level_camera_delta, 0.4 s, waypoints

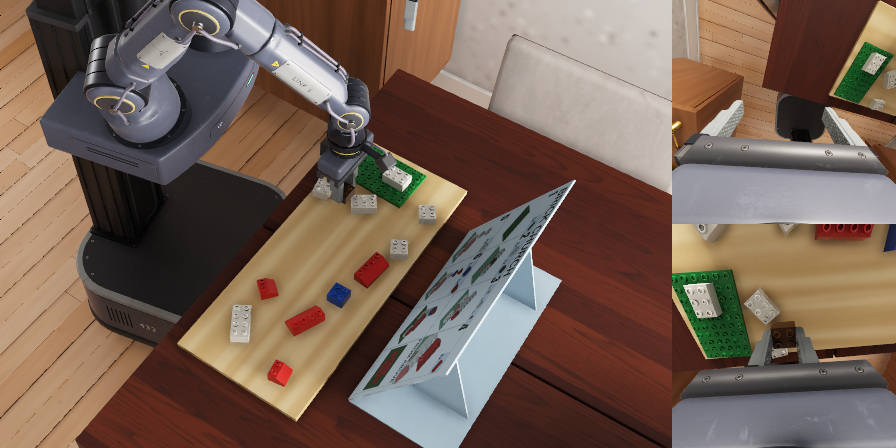R 49 1312 1044, -1 100 0, -57 0 -82, 31. L 190 1145 1365, 0 100 0, -36 0 -93, 110. Base. Camera 1391, 2 81 59, 100 -3 0

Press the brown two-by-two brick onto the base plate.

R560508579500503500469 L500500500 B500500500
